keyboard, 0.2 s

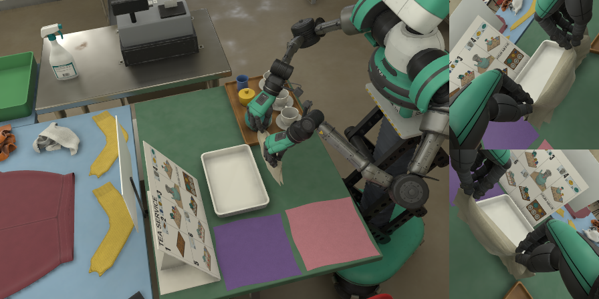R 53 1092 1108, 1 100 -1, -80 1 -60, 0, tips 16 41 125, 22 53 126, 4 50 126, -13 47 122, -28 49 109. L 91 1089 960, 0 100 -1, 98 0 -19, 0, tips 15 -41 125, 23 -52 126, 3 -50 125, -13 -47 122, -28 -49 110. Base. Camera 1282, -5 73 68, 100 7 0

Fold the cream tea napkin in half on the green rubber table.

-
